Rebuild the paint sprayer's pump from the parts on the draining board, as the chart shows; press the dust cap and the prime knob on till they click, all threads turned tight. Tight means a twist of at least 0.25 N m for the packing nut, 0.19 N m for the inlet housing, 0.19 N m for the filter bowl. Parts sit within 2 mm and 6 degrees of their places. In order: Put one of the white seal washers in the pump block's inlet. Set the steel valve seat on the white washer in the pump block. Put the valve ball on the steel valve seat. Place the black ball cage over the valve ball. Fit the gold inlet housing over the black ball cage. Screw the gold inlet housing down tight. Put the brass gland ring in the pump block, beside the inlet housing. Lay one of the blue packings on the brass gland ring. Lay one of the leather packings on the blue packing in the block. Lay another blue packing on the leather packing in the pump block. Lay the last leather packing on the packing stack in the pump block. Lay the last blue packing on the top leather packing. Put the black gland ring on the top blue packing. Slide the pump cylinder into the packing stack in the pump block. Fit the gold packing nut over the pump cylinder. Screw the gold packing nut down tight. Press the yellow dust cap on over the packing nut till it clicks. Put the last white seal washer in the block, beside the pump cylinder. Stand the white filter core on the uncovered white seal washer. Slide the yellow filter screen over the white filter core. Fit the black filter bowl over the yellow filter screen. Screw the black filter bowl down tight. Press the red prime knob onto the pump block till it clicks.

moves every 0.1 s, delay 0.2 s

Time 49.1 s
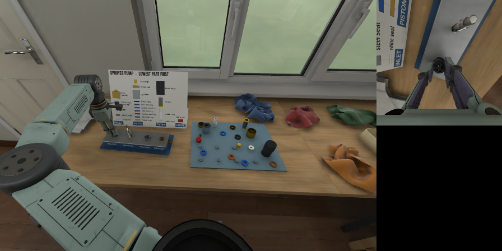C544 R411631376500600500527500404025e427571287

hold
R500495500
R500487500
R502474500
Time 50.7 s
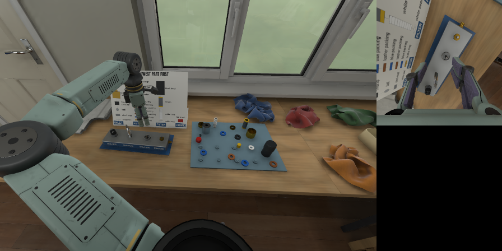C544 R458613378500600500536500407057e432558291

R556503502500488499500
R556503502500487499500
R557504502500485499500
R557504502500484500500
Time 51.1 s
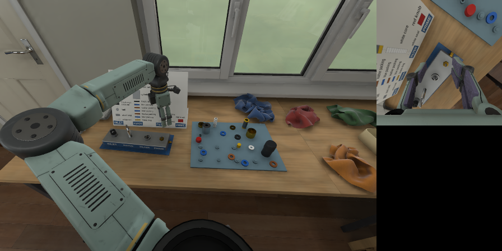C544 R478614378500600500549500413057e436557297

R557504502500484500500
R557503502500484499500
R557503501500484499500
R556503501500485500500
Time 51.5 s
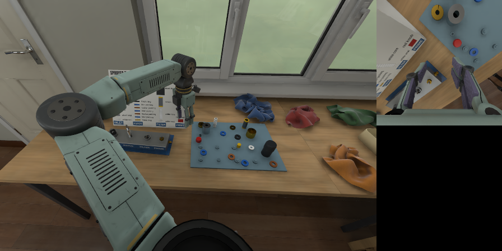C544 R504616380500600500569500428057e448554309

R556503502500486500500
R557503502500487499500
R557504502500488499500
R557503502501490500500
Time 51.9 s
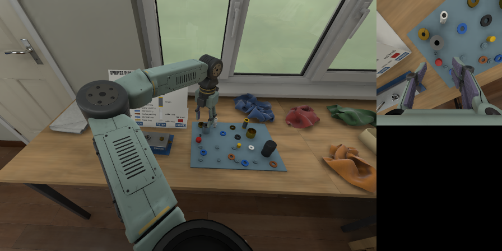C544 R528617380500600500583500444057e461553319

R557503502501492500500
R556503502500494500500
R557504501500495499500
R556504501501496499500
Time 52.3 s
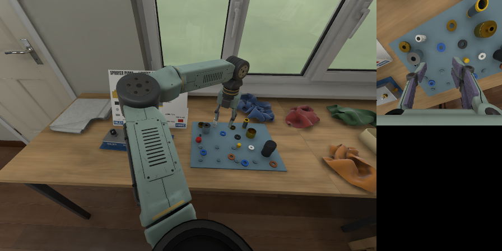C544 R551618381499600500589500455057e479553328

R555503502501497500500
R555505502
R551509502
R538513501
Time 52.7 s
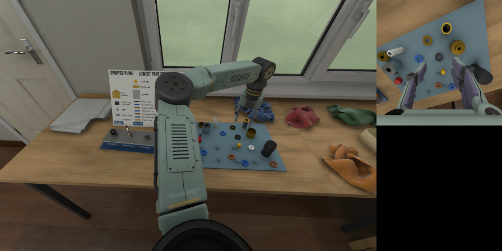C544 R575620382499600500591500459057e499556333

R521517501
R506516501
hold
R500502500
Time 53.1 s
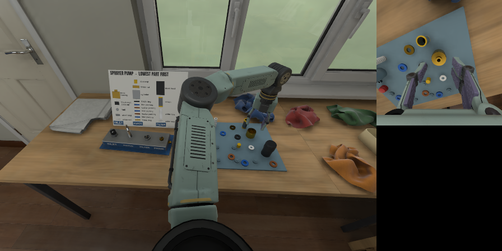C544 R585626382499600500591501459057e509560335

hold
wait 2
R500506500
R499512501
R499518501
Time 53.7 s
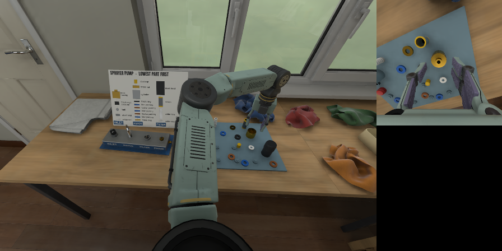C544 R585627382500600500591500458057e508561335

R499519501
R500520501
R500518501500500500475
R500512500
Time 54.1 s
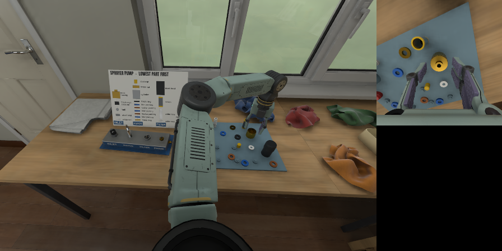C544 R585634383500600500591500458057e508565336

hold
hold
hold
hold
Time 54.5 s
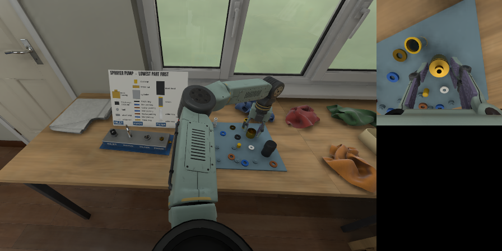C544 R585638383500600500591500458043e508566336

hold
hold
R500491500
R500480500500499499500
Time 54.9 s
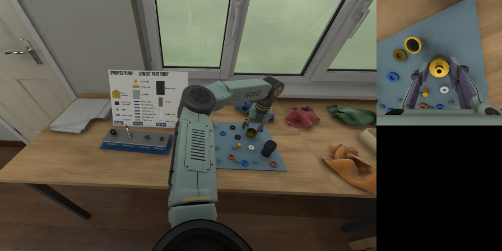C544 R585638383500600500591500458043e508566336

R500462500500496499500
R497451500500492500500
R486451500500490500500
R471463499500489500500
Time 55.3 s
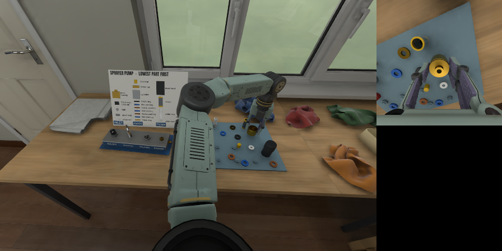C544 R585628383501600500592500462043e508560334

R454478499499489500500
R446490498499488500500
R441496498499487500500
R441497498499486501500e451496486
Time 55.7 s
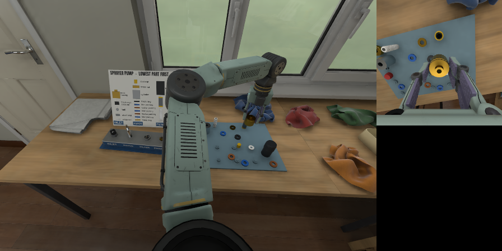C544 R571614382501600500597500477043e493552331

R440496498499485501500e451506486
R442496498499485500500e453507484
R440496498500483500500e455501480
R439496498500482501500
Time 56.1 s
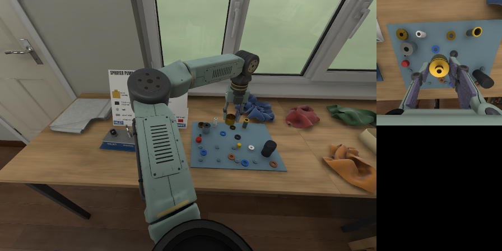C544 R547613381500600500600500497043e473552325

R441496497499482501500
R440496498499481500500
R441496498500480500500
R440496498500479500500e467508476
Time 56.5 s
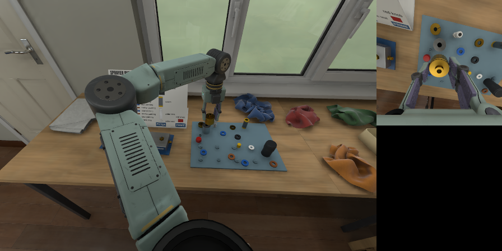C544 R522612380500600500597500522043e457550315

R442496498500480500500e470512478
R440496498499480501500
R441495498499480501500
R442495498500481500500
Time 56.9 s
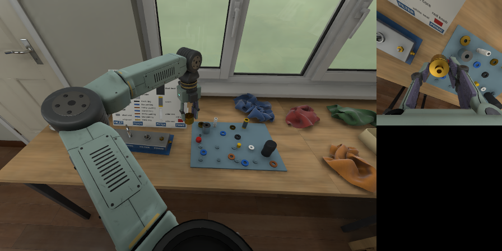C544 R498610379501600500587499550043e444553304

R441496498500481500500
R441496498500482501500
R441496498500483501500
R443496498500484500500
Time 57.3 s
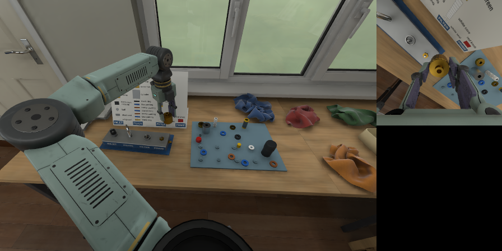C544 R473609378501600500569500572043e437552294

R441496498500485500500
R440497498500486501500
R440498498500486501500
R441499498500487501500
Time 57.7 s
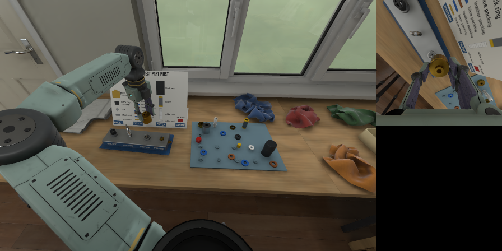C544 R449607378501600500552500585043e433552288

R442500498500489500500
R442504498500489501500
R448516498500489501500
R460528499501490501500
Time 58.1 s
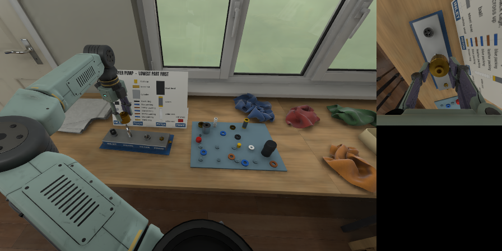C544 R424607377501600500536500593043e431555287

R478530499
R491525500
R500514500
R501504500500500500500
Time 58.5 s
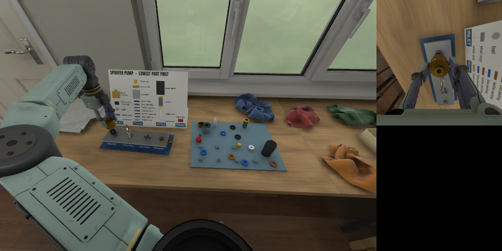C544 R411616376501600500525500597043e430560287

hold
hold
hold
R500505500
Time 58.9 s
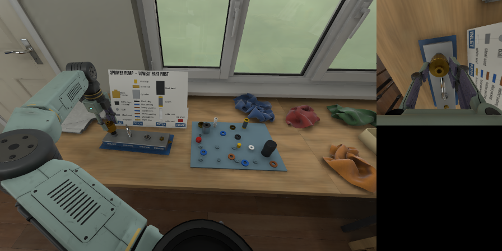C544 R410620376500600500525500597043e429561287

R500511500
R500516500
R500516500
R500514500
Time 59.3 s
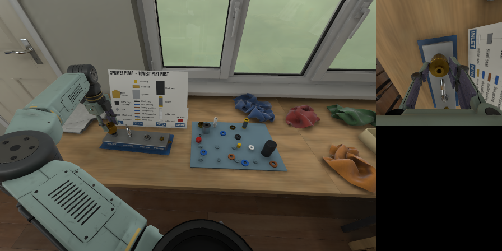C544 R410624376500600500525500597043e429563287

R500510499
R500505499
R500501500
hold
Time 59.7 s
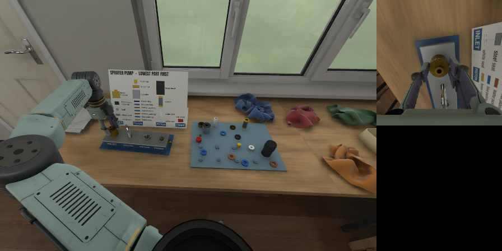C544 R410628376500600500525500597043e428565287

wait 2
R500501500500523500500
R500501500500546500500
R500501500500557500500
R500501500500557500500
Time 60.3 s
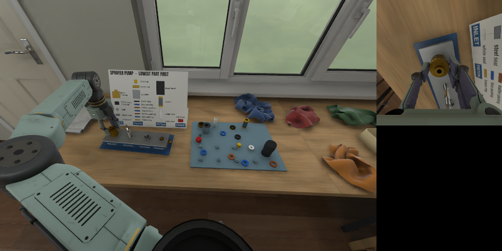C544 R410628376500600500554500584043e428566287

R500501500500558500500
R500501500500559500500
R500501500500559500500
R500501500500559500500
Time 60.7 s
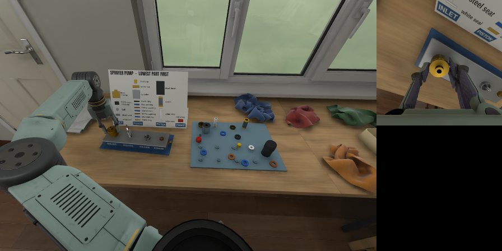C544 R410628376500600500598500519043e428568287

R500501500500557500500
R500501500500558500500
R500501500500559500500
R500501500500558500500
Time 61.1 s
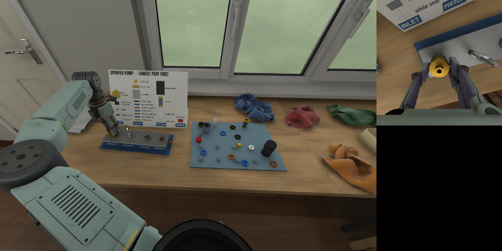C544 R410628376500600500580500441043e428569287

R500501500501557500500
R500501500501559500500
R500501500500558500500
R500501500500558500500
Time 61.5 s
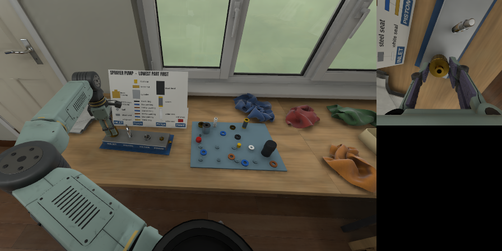C544 R410628376500600500511500401043e427570287

R500501500500558500500
R500501500500558500500
R500501500501558500500
R500501500501555500500
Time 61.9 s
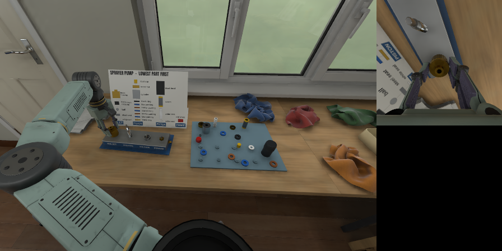C544 R410629376500600500435500424043e427571287

R500501500500536500500
R500501501500514500500
hold
hold
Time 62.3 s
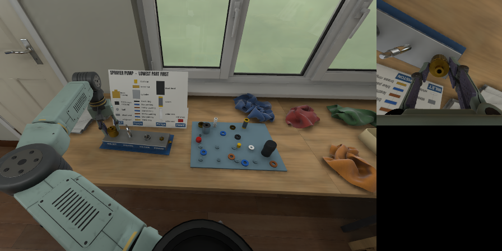C544 R410629376500600500405500467043e427572287

R500501500500500500511
hold
hold
hold
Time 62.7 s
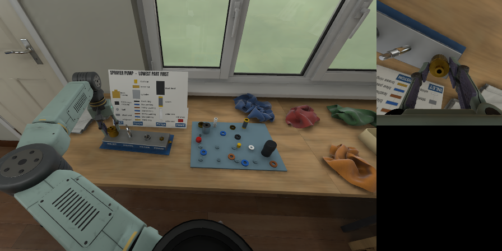C544 R410629376500600500405500468050e427572287

R500500501500496500500
R500500501500477500500
R500500500500456500500
R500500500500444500500
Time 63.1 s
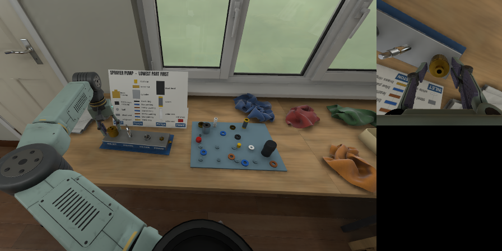C544 R410629376500600500410500456054e427572287

R500500500500442500500
R500500500500442500500
R500500500500442500500
R500500500500442500500
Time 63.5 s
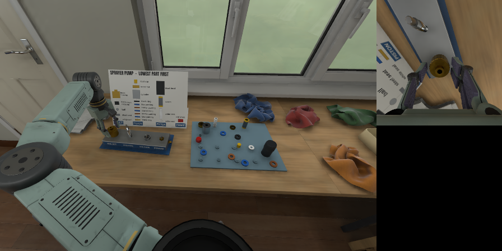C544 R410629376500600500470500405054e427571287

R500500500500442500500
R500500500500442500500
R500500500500441500500
R500500500500442500500
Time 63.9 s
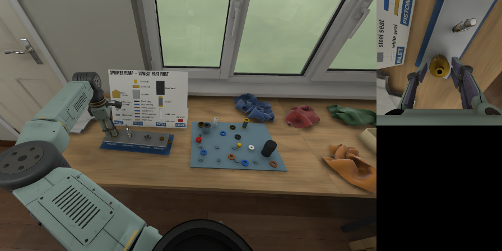C544 R410629376500600500551500414054e428570287

R500500500500441500500
R500500500500442500500
R500500500500442500500e500499499
R500500500500442500500
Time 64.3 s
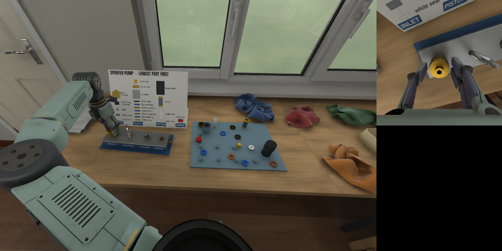C544 R410629376500600500598500479054e428568288

R500500499500443500500
R500500500500442500500
R500500500500442500500
R500500500500442500500
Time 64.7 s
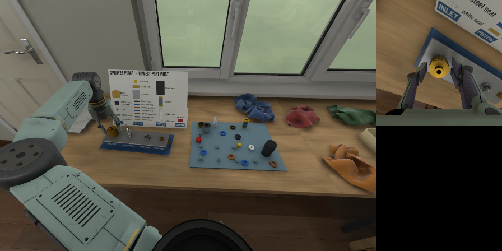C544 R410629376500600500581500558054e428567287

R500499500500442500500
R500499500500442500500
R500500500500441500500
R500501500500442500500
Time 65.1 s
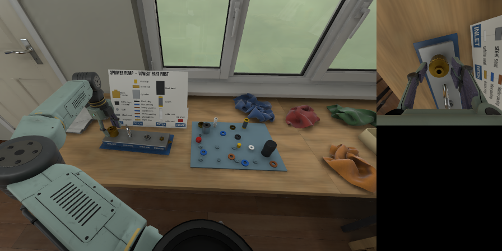C544 R410629376500600500513500599054e428565287

R500500500500442500500
R500500500500442500500
R500499500500441500500e501497501
R500500500500442500500
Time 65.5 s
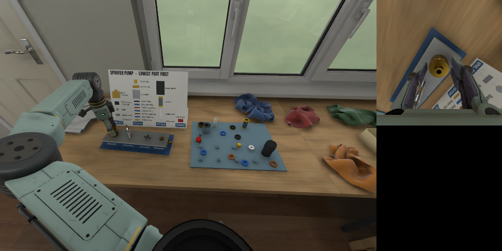C544 R410629376500600500435500576054e429563287

R500500500500446499500
R500500500500466500500
R500500500500486500500
hold
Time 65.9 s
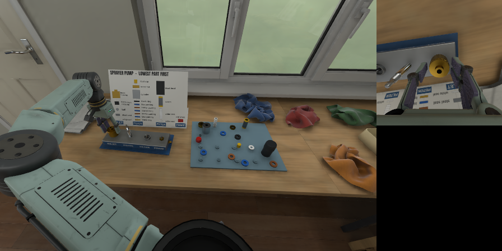C544 R410629376500600500401500516054e429562288

R500500500500500500478
hold
hold
hold
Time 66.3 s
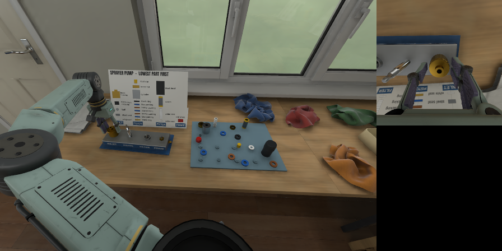C544 R410629376500600500401500513049e429562288

hold
hold
R500500500500504500500
R500500500500523500500
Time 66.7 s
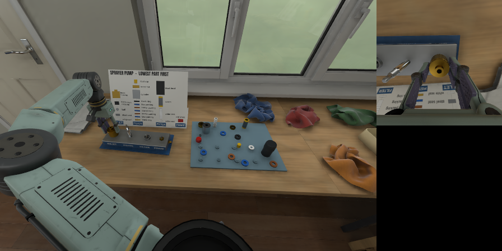C544 R410629376500600500401500513043e429562288

R500500500500544500500
R500500500500556500500
R500501500500558500500
R500501500500559500500
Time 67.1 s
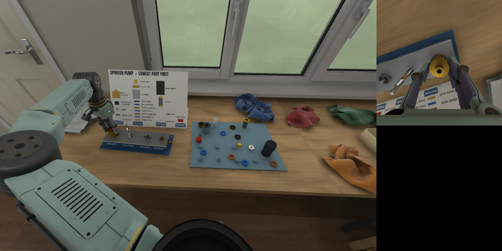C544 R410629376500600500420500560043e429563288

R499500500500558500500
R499500500500559500500
R499500500500558500500
R499500500500559500500
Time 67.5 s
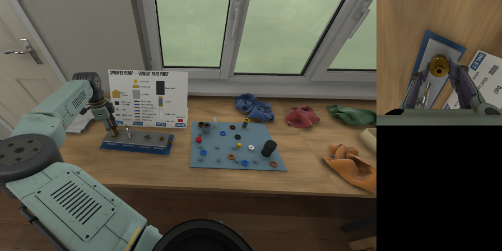C544 R411629376500600500491500600043e428565287

R499501501500559500500
R499501501500558500500
R499501501500559500500
R500500501500559500500
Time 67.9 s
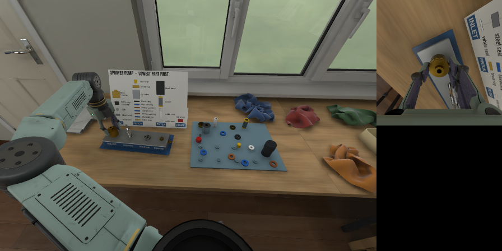C544 R410629376500600500568500574043e428567287

R500500501501559500500
R500501501501558500500
R500501501501557500500
R500501501500559500500
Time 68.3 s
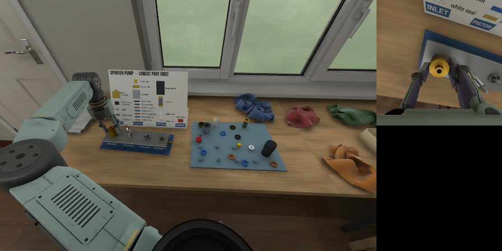C544 R410629376500600500600500500043e427569287

R500501501500559500500
R500501501500558500500
R501500501500558500500
R501501501500559500500
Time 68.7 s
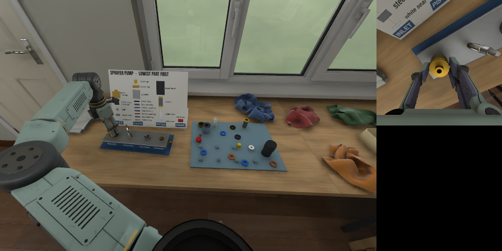C544 R410629376500600500567500426043e427570287

R501501501500558500500
R501501501500560500500
R501501500500558500500
R501501500500559500500
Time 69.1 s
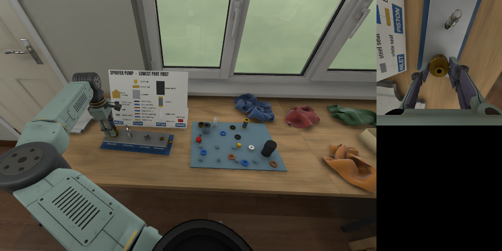C544 R410629376500600500501500400043e427571287

R501501500500558500500
R501501500500559500500
R501501500500555500500
R501501500500536500500
